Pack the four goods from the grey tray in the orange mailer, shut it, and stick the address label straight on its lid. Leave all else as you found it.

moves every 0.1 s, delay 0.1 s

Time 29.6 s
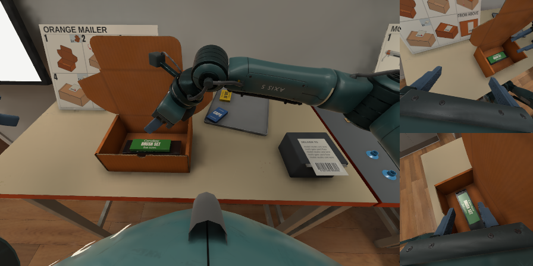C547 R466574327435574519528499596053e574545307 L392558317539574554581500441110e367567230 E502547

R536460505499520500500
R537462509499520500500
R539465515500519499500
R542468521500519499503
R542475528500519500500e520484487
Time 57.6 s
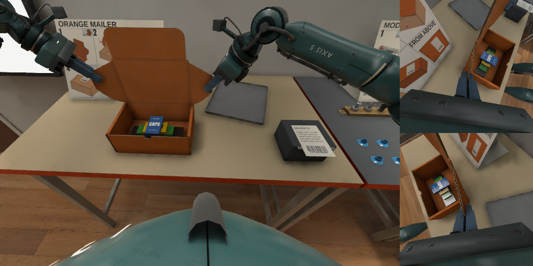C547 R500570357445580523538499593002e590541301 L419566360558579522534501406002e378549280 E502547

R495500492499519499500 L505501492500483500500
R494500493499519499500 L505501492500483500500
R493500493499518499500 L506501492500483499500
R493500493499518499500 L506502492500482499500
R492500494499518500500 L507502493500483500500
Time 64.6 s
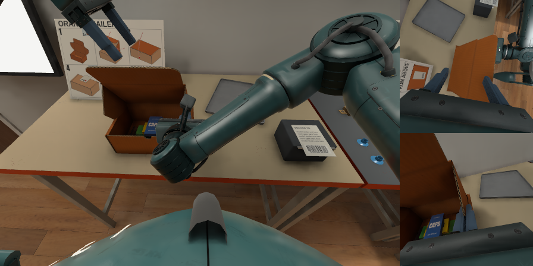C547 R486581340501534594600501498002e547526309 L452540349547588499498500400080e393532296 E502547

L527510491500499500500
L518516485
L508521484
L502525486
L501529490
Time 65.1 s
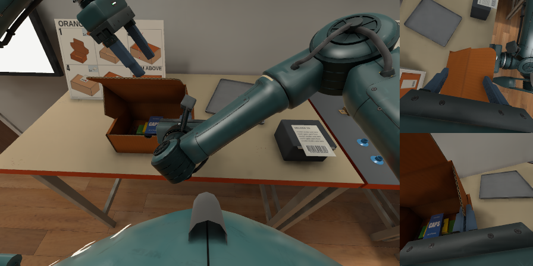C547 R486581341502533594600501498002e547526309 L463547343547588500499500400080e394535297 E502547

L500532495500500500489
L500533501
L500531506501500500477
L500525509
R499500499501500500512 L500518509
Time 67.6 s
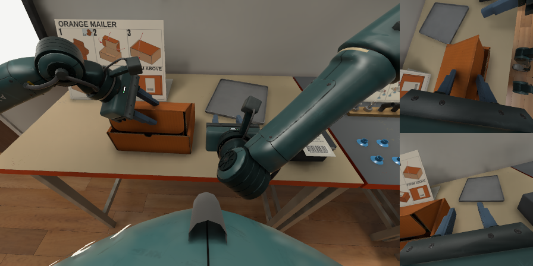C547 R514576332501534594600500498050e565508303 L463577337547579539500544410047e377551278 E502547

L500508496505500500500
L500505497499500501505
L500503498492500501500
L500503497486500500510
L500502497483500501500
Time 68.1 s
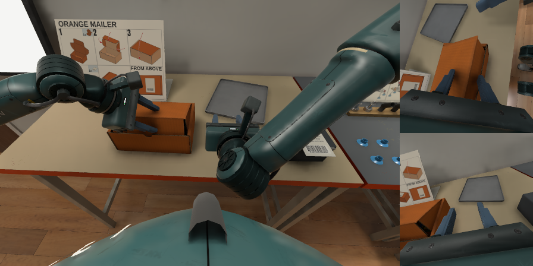C547 R513576332502534594600500498050e565509303 L463581335547579539500544410056e375552275 E502547

L500502495482501501507
L499504494482501501500
L499505493482500501506e509497512
L500506493485500501500
L500508495488500501500
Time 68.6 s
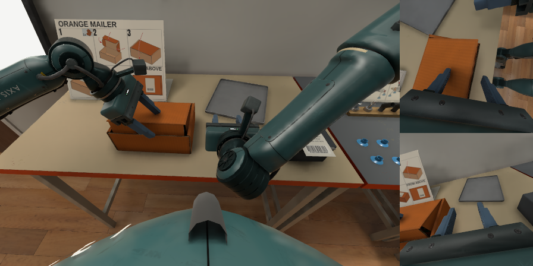C547 R513576332502534594600500498050e564509303 L463582332547587511499513401071e379552282 E502547

L500510496492500501500
L500510498496500500500
L500509499
L500508500
L500505500
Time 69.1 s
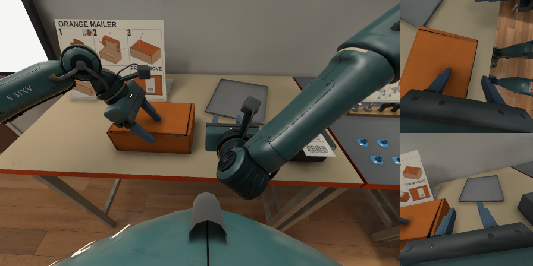C547 R513577332502534594600500498050e564509303 L463587330547588503499504400071e381553283 E502547

L500502500
hold
hold
L499494501499499500500
L496486504499497499500
L489477514500494497500
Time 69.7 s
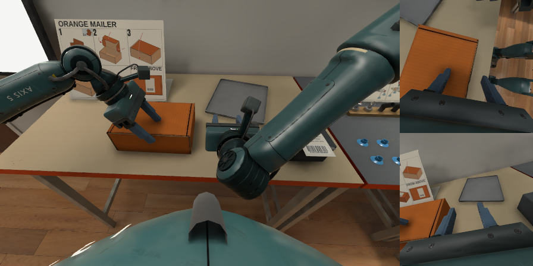C547 R513577332502534594600500498050e564509303 L463586331547588503500503400071e380553283 E502547

L481472523500492495500
L475475531500491495500
L472481537500490495500
L471487540500490495500
L470490541500491495500
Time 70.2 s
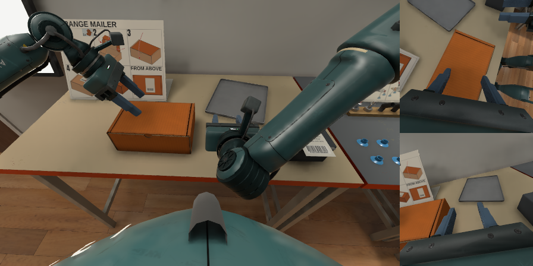C547 R513577332502534594600500498050e564509303 L450573346554584511517502402071e379550282 E502547

L472493540500491495500
L474494537500491495500
L480496528500493497500
L488498518500496498500
L495499509
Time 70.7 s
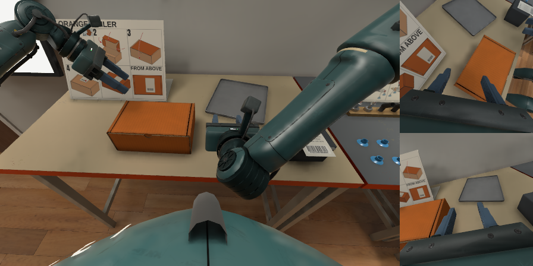C547 R513577332502534594600500498050e565509303 L436570364558579519531500405071e382549285 E502547

hold
L500500500
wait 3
R501501501499500499500
R502502502498500497500e505502500
R503502503497500495500e509504501
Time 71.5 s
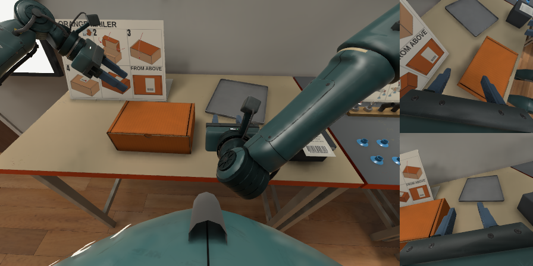C547 R514577332502535594600500498050e565508303 L435570365559579520532500405071e382549286 E502547

R503502504496499494500
R504503505495499493500e509504499
R505505505494499492500e514508500
R506505506494498491500e516509500
R507505507493497490500e517508499
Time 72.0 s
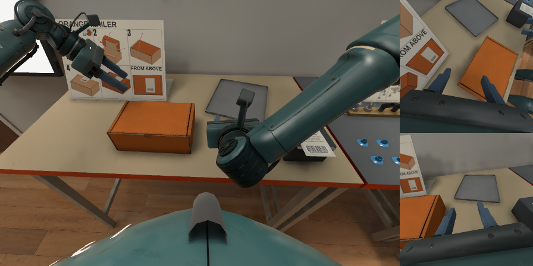C547 R516578334505542591599487500050e570511303 L435570365559579520532500405071e382549286 E502547

R507505508491497490500e518508498
R508506509490496489500e520509497
R510506510490495489500e521510496
R511506510490494489500e523511495
R512505510489492489500e524511493
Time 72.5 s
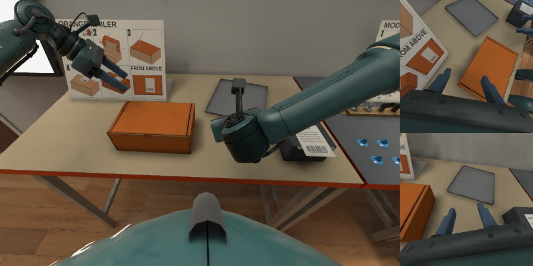C547 R520581339509554584594468511050e580516302 L435570365559579520532500405071e382549286 E502547

R513505511489491489500e525512492
R514505511489489489500e525514491
R516504511489488490500e526514489
R518503512490487491500e526513487
R519503513491486492500e524513486
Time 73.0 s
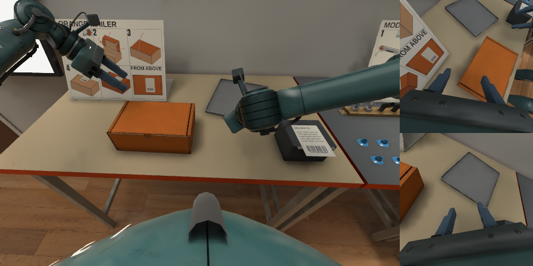C547 R527584345507568573582454535050e594523297 L435570365559579520532500405071e382549286 E502547

R520502513492486492500e525515485
R522501513493485493500e525515483
R524499513494484494500e524512481
R527498512496484494500e522511480
R528497512498484494500e520512480
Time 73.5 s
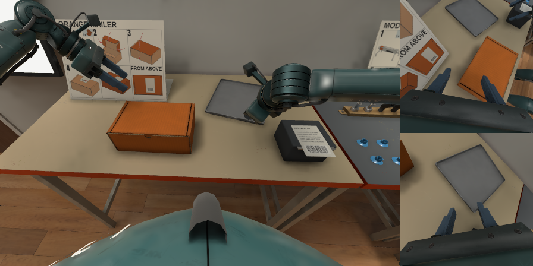C547 R539585353499578563561451562050e607530288 L435570365559579520532500405071e382549286 E502547

R530496512500484494500e519512479
R532495512501485495500e519509477
R533494511502486495500e517509477 Le499496499
R534493509503486494500e517509476
R535493508504487494500e514508478
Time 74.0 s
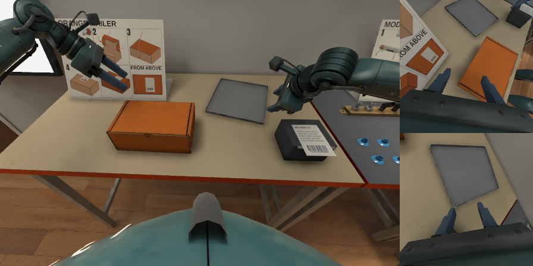C547 R555581359490578562536445576050e618535277 L435570365559579520532500405071e382548286 E502547

R535493507505488494500e512507479
R535492506506489494500e512504477
R535491505507491493500e510505480
R534491504507492493500
R532492503506493493500
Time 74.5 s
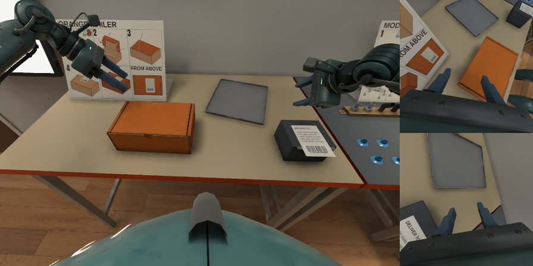C547 R575577363485573567512434574050e625539264 L435570365559579520532500405071e382548286 E502547

R530491501506494494500
R528492500505495494500
R525493500505495494500
R521493500504496495500
R518494500504497495500
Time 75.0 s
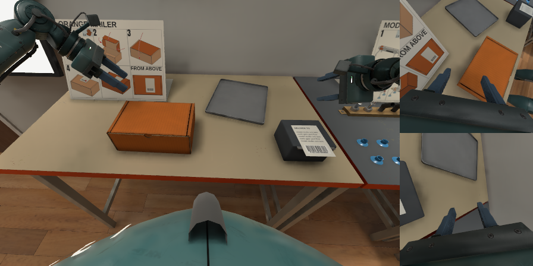C547 R591573364485567573496426567050e629540255 L435570365559579520532500405071e382548286 E502547

R513496499503498496500
R510497499502499498500
R506498500501500499500
R502500500500500499500
hold
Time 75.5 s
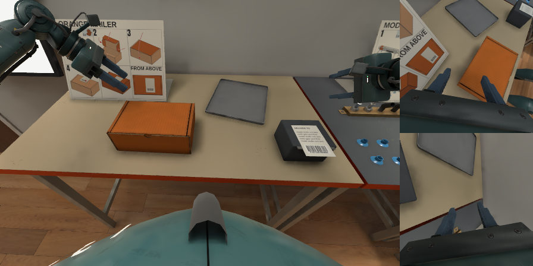C547 R598571364487564576489423563050e630540252 L435570365559579520532500405071e382548286 E502547

R500500500
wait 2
B498503498
B493508495
B486514492
B480519489
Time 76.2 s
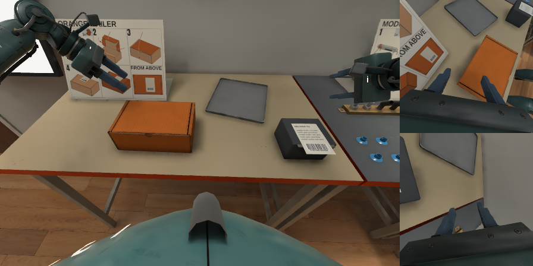C547 R598571364487564575489424564050e630540253 L435570365558579520532500405071e382548286 E502547

B475524486
B472529483
B469532481
B467535480
B465536479
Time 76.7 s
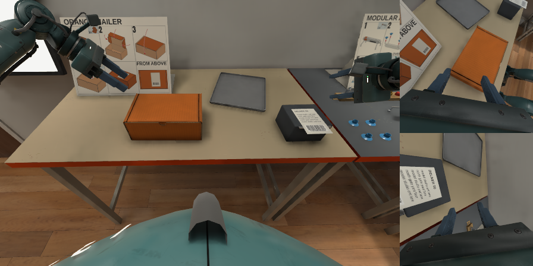C547 R598571364487564575489423563050e631540255 L435570365559579520532500405071e384548287 E502547

B465536479
B466535479
B468532480
B471530482
B474526485
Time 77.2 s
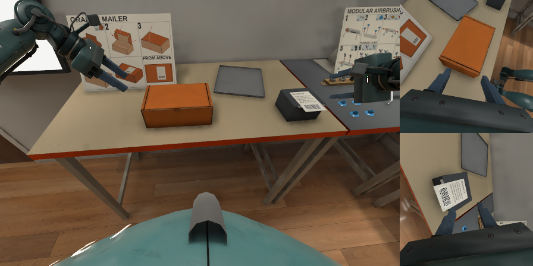C547 R598571364487564575489423563050e631540254 L435570365559579520532500405071e383548287 E502547

B479522487
B484516490
B489510494
B495505497
hold
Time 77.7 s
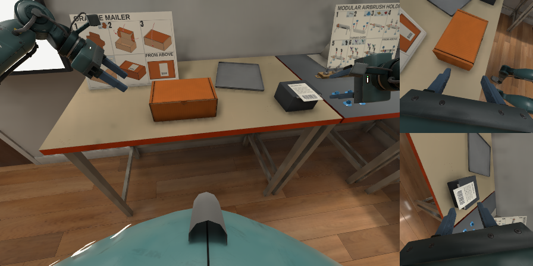C547 R598571364487564575489423563050e630540252 L435570365559579520532500405071e382548286 E502547

hold
hold
hold
hold
hold
R500507500500500500495
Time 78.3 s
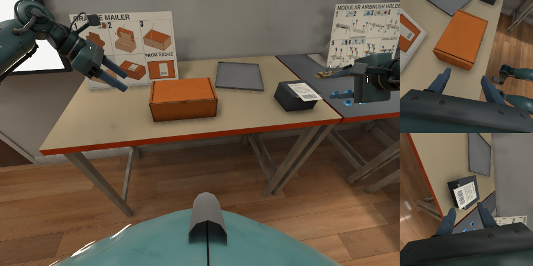C547 R598571364487564575489423563050e630540252 L435570365559579520532500405071e382548286 E502547

R500514500500500500482
R501525500
R501532500
R500528500
R500518500
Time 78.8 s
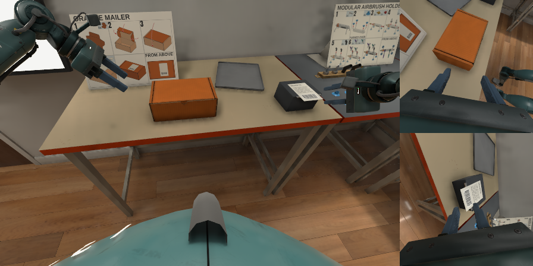C547 R598581364487564575489424563032e630542252 L435570365559579520532500405071e382548286 E502547

R500508500
R500503499
hold
R500500500
R500500502
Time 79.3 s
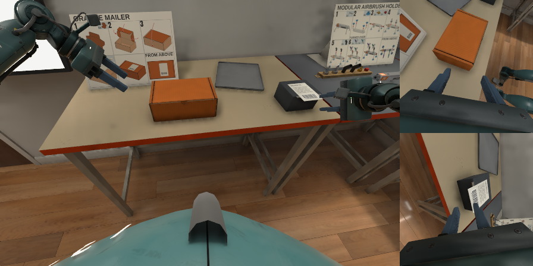C547 R598586364487564575489423563032e630542252 L435570365559579520532500405071e382548286 E502547

R499502508
R498505514
R497507520500499500500
R496506524
R497503521
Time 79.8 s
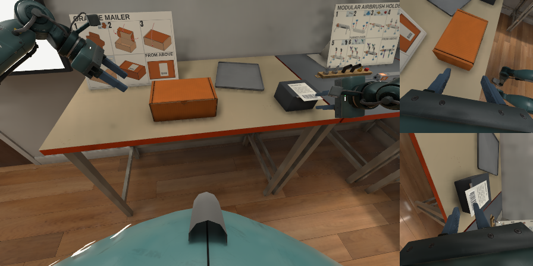C547 R597588370486564575488424563032e628544257 L435570365559579520532500405071e382548286 E502547

R498501515500500500468
R499499508
R499498503
R499495502
R499494505
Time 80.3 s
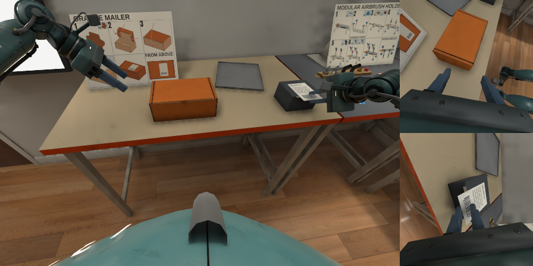C547 R596589376486565575488424564014e625544264 L435570365559579520532500405071e382548286 E502547

R500495503
R500497501
hold
hold
hold
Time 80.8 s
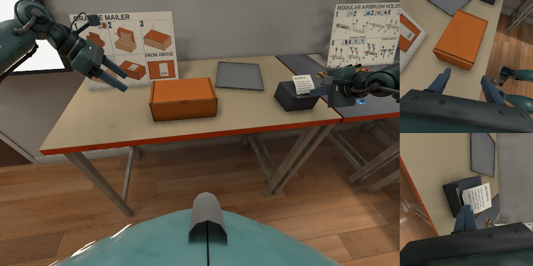C547 R596585378486564576488423563000e625544265 L435570365559579520532500405071e382548286 E502547

R501497498
R501489498
R500479500
R499472500e501489500
R499467500
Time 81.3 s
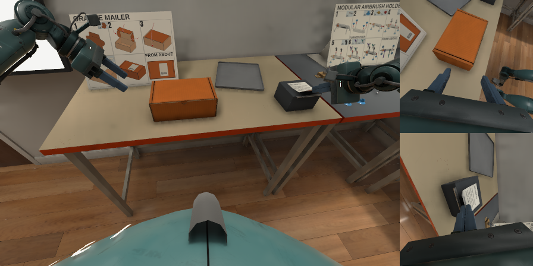C547 R596580378486564575488423563000e625543264 L435570365559579520532500405071e382548286 E502547

R498464500
R490472501
R478483501
R464491502
R454495503
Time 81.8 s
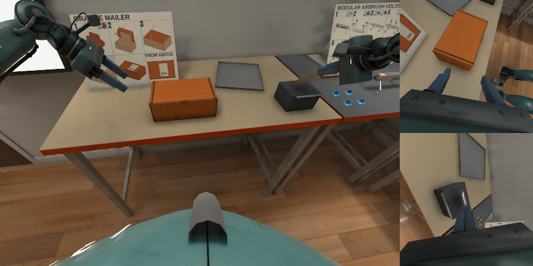C547 R591565378486565575488424563000e624538266 L435570365559579520532500405071e382548286 E502547

R449497503
R448498503e485493524
R447498503500501500500e483493525
R447498503
R447499503
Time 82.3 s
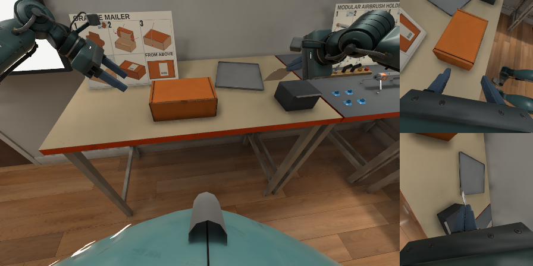C547 R564563379486565575488424563000e617535278 L435570365558579520532500405071e382548286 E502547

R448500502
R448500502
R448499503501500500500
R448499503
R447499503
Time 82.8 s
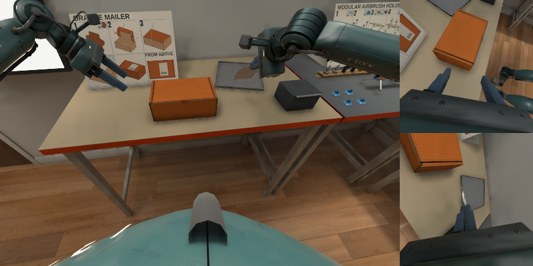C547 R535562380487564575489423563000e602534294 L435570365558579520532500405071e382548286 E502547

R448499503500501500500e460493523
R448500503
R447500503
R448501503
R450500502500501500500
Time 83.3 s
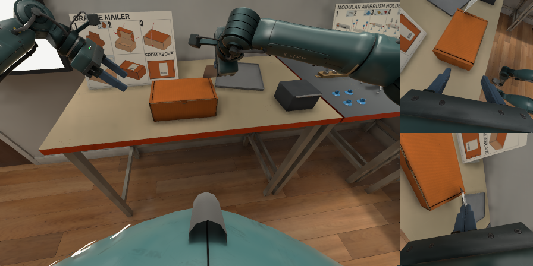C547 R506562381488564575489423563000e579532306 L435570365558579520532500405071e382548286 E502547

R454500502
R465500502
R478500501
R490500500
hold
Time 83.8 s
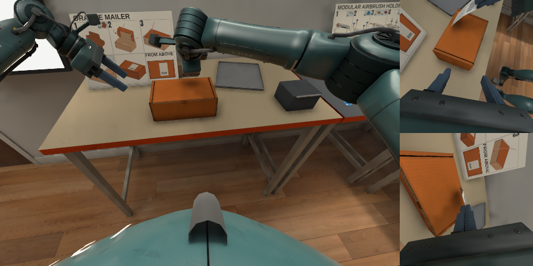C547 R484562382489565575490424564000e559531309 L435570365559579520532500405071e382548286 E502547

hold
hold
hold
R498506501
R497512501
R498515499
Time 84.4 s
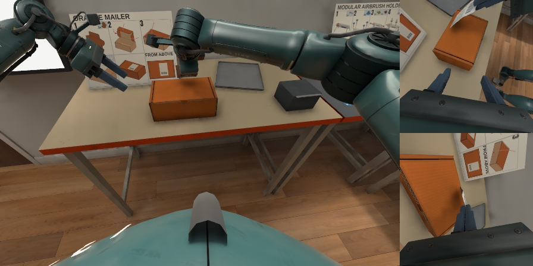C547 R483563382488564576490423564000e558532310 L435570365559579520532500405071e382548286 E502547

R500516497
R501516493
R501517489
R502518489
R502519490
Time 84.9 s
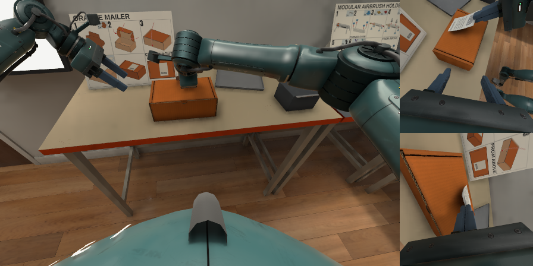C547 R483572379488564576490423564000e559536310 L435570365559579520532500405071e382548286 E502547

R502518492
R501516494
R500512496
R500510497500500500514
hold
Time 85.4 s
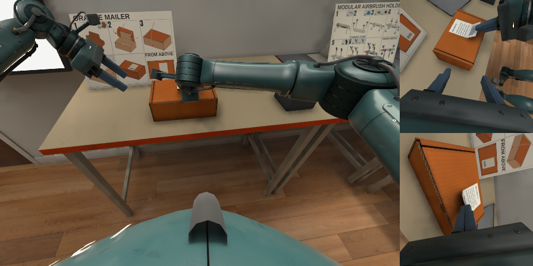C547 R484581375488564576490423564000e561540310 L435570365559579520532500405071e382548286 E502547

hold
hold
R500500499
R501500494
R502500489
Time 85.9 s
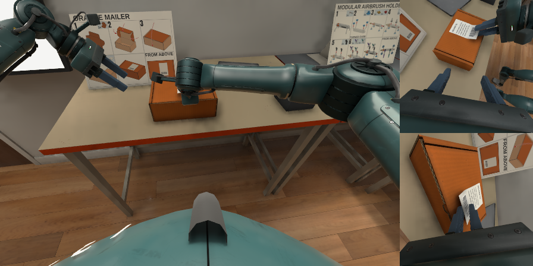C547 R484582375488564576490423564014e562541310 L435570365559579520532500405071e382548286 E502547

R503499483
R503497480
R502491485
R501485494
R500485501
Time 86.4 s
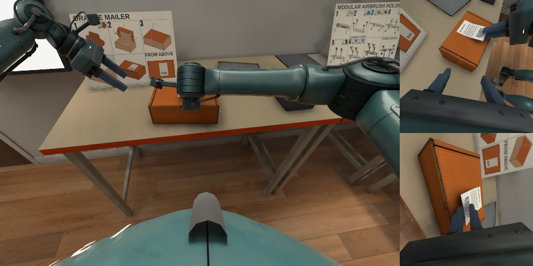C547 R485580367488564576490423563014e565540309 L435570365559579520532500405071e382548286 E502547

R499488504
R499493503
hold
hold
R500501495
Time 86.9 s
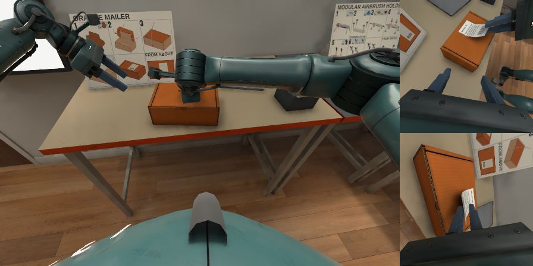C547 R485575368488564576490423564014e565537309 L435570365559579520532500405071e382548286 E502547

R500502490
R500503488
R500503489
R500502493
hold
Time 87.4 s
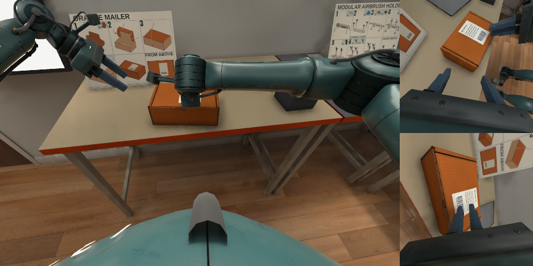C547 R485576363488564576490423564014e566537309 L435570365559579520532500405071e382548286 E502547

hold
hold
R500500506500501500500
R501500514500502500500
R501500526500505500500
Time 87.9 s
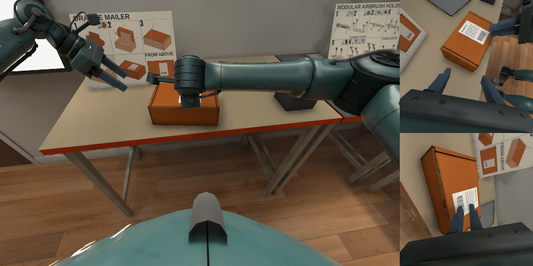C547 R485576364489564576491423564014e565538309 L435570365559579520532500405071e382548286 E502547

R502500536500508500500
R501500540500508500500
R501501541500507500500
R501505535
R501509526501501500500
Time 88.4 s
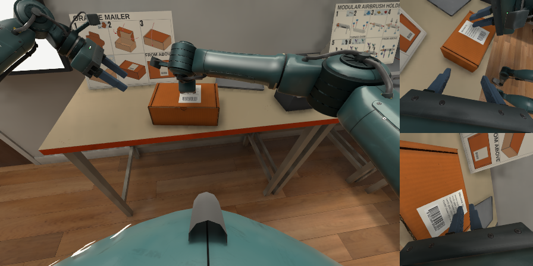C547 R485577384499565576498424565014e555539310 L435570365558579520532500405071e382548286 E502547

R501513516
R500514507
R500512502
R500509500
R500505500
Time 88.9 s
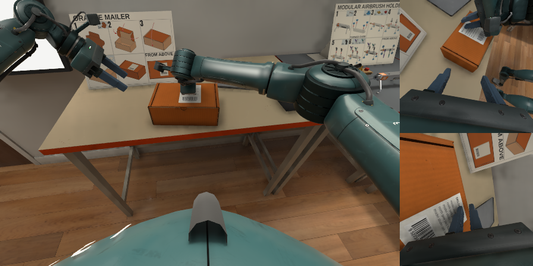C547 R485583390499564577499423564014e551542310 L435570365559579520532500405071e382548286 E502547

hold
hold
R500499500
R500494497
R500493482
R500496470
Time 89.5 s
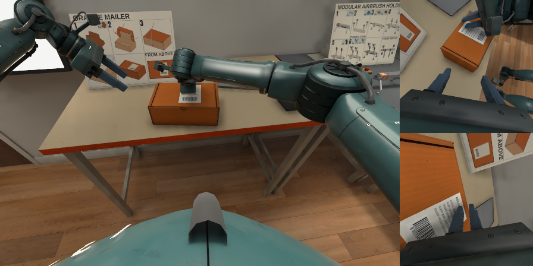C547 R486582389499564577499423564014e551542310 L435570365559579520532500405071e382548286 E502547

R501505477
R500511491
R500510498
hold
hold
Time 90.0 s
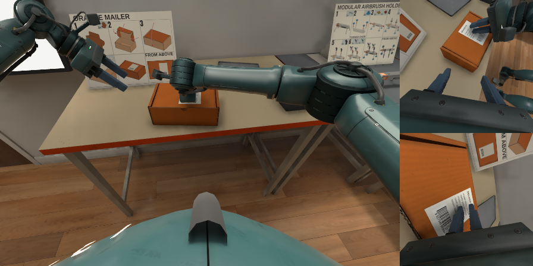C547 R486584381499564577499423564014e556542310 L435570365559579520532500405071e382548286 E502547

hold
R499498499
R499493497
R499492483
R501496470
R501505476
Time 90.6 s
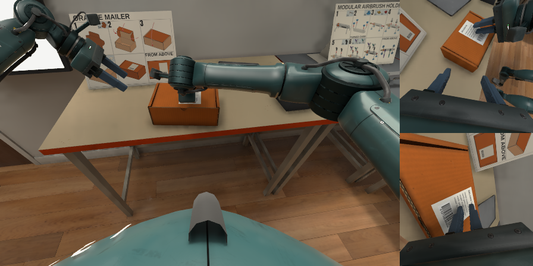C547 R485582375499564577499423564014e557541310 L435570365559579520532500405071e382548286 E502547

R500512491
R500510499
R500504500
hold
hold
R500496500
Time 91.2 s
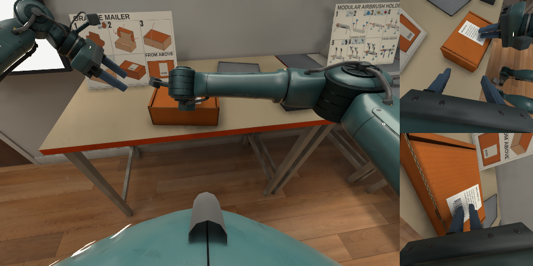C547 R486584371499564577499423564013e559542310 L435570365559579520532500405071e382548286 E502547

R502488498499500500511
R509479493
R518476486500500500528
R528476479
R534477474500501500530
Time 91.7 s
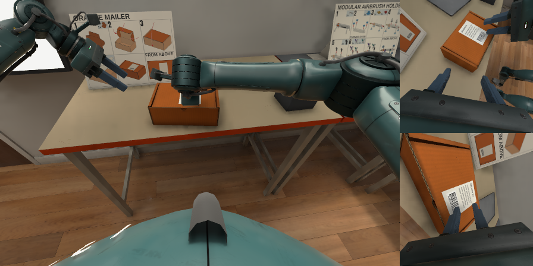C547 R490577368499564577499423564033e564538310 L435570365559579520532500405071e382548286 E502547

R537477471
R535479472499500500519
R526483480
R517490488
R508496494
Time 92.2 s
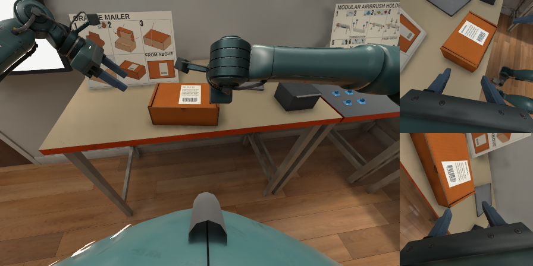C547 R508565354498564577499423564070e583532304 L435570365559579520532500405071e382548286 E502547

hold
hold
hold
hold
hold
